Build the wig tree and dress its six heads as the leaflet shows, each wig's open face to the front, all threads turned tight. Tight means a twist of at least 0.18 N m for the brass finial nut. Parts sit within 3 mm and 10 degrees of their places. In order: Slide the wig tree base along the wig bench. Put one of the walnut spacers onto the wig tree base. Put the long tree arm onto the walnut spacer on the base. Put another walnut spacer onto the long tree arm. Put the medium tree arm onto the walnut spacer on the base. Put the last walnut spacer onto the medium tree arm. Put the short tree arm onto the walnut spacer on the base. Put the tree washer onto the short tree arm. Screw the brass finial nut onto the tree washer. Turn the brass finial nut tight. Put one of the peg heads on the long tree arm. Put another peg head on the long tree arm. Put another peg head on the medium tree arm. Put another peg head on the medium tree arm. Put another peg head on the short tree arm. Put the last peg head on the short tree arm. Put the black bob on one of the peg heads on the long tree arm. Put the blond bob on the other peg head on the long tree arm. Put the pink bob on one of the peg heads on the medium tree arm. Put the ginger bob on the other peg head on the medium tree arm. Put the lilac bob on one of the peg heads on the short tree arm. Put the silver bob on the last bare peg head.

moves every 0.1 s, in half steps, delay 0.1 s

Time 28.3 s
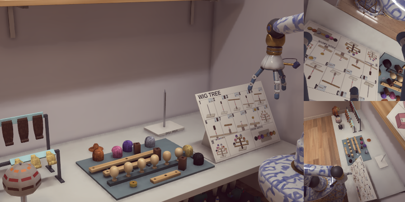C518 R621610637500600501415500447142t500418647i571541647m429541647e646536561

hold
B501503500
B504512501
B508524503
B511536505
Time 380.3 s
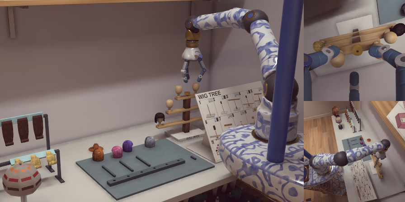C518 R544614695500600501403500526056t500463647i531518646m469518646e599542637

R422498440500564500500
R422500440499564502500
R422500440499566502500
R425500439500564500500
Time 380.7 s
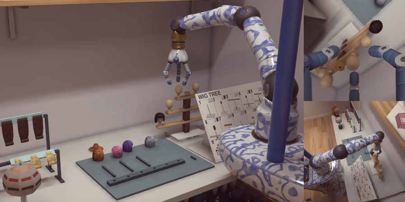C518 R529613684500600501422499563056t500463647i531518646m469518646e590538632

R424502441500564500500
R424504441499564502500
R428510442499564502500e451506481
R428516442500564500500e451510481
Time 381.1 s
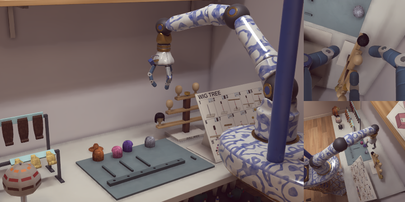C518 R511614669500600501465499594056t500464647i531518646m469518646e578536626

R431524445500564500500
R432532448499564502500
R436542449499564502500
R438548450500564500500
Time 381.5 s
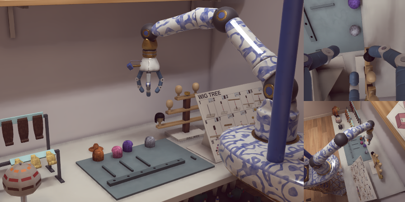C518 R496619657499600500512500599056t500464647i531518646m469518646e567539622

R441558454502564501500
R443568454501564503500
R448576458501562503500
R449584459500564500500
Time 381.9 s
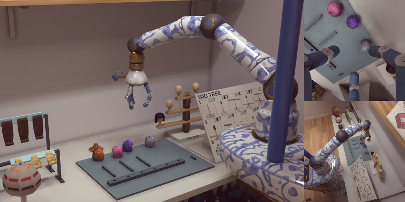C518 R483631647499600500557500582056t500464647i531518646m469518646e555546617

R449590459500564500500
R451590460501562503500e451562483
R456582464501558503500
R461570468501550503500
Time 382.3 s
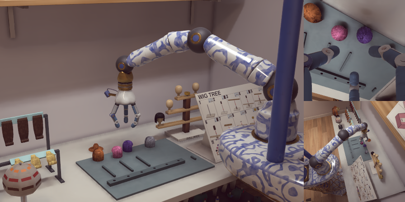C518 R472650638499600500588500548056t500463647i531518646m469518646e543559613

R468554477501538503500
R479538483499526502500
R492518493500514500500
hold
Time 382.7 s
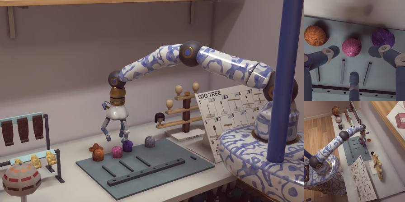C518 R465663633499600500598501520056t500463647i531518646m469518646e537569609

R500500500
hold
hold
R499512497500510500500
